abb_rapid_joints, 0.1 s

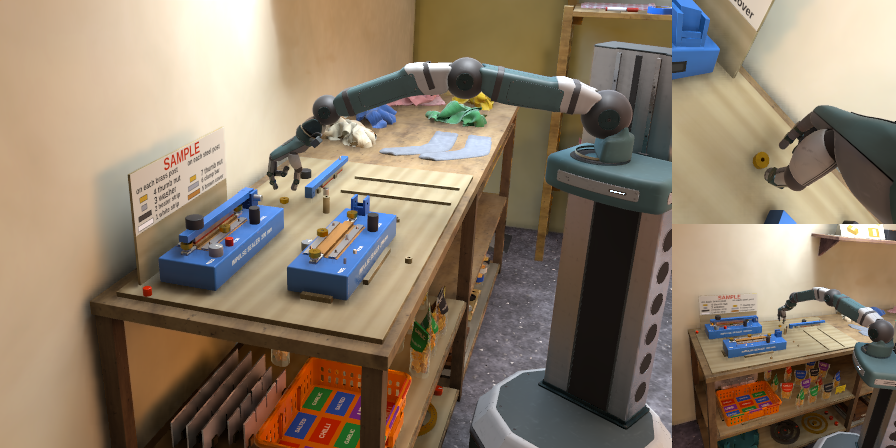R joints 54 72 40 31 0, 542 -627 60, 0 0 -100, 59 -80 0, 21, tips 15 22 124, 15 72 126, 6 44 74. Torso joints 642. Base. Camera 1691 869 701, -62 -69 -37, -75 66 1
MoveAbsJ [53.5,71.9,39.9,31.4,0.0], vmax, fine, tool0;
g_MoveTo 20.7;
Set_thumb [14.6,22.0,124.4];
Set_index [15.3,71.7,125.8];
Set_middle [6.3,43.6,74.3];
Set_torso [642.1];
Set_base [0.0,0.0,0.0];

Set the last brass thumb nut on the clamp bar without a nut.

MoveAbsJ [53.4,72.3,39.7,31.1,0.0], vmax, fine, tool0;
g_MoveTo 20.8;
Set_thumb [14.8,21.9,124.4];
Set_index [14.4,72.2,125.8];
Set_middle [6.2,43.7,73.9];
